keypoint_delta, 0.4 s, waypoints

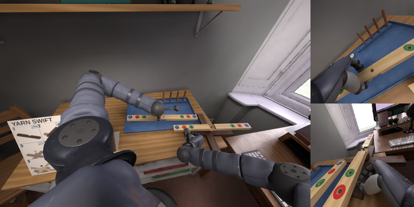R 239 605 353, -1 60 80, 100 -1 3, 1, tips 19 34 124, 17 56 124, 6 44 73, -10 41 65, -21 39 58. L 19 548 441, 0 100 0, 7 0 -100, 30, tips 15 -25 125, 24 -70 125, 6 -70 125, -10 -42 56, -22 -42 51. Base. Head 46 44. Camera 638, 0 69 72, 100 0 0

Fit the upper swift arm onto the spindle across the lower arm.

R500510501493503496502503496t497498501i498505502m500500500r500500500l501500500 L538435497495500516510500486t504465486i498517495m499519493r500500500l500500500 B500500500
